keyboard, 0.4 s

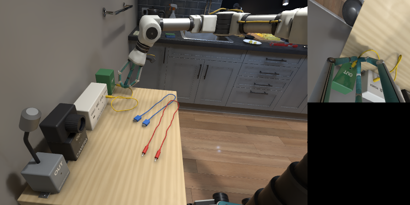R -120 399 697, -39 92 3, -5 1 -100, 2, tips 0 -11 198, 1 1 199, -8 5 198. Camera 445, 4 58 82, 100 -6 0

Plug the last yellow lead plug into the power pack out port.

> x2
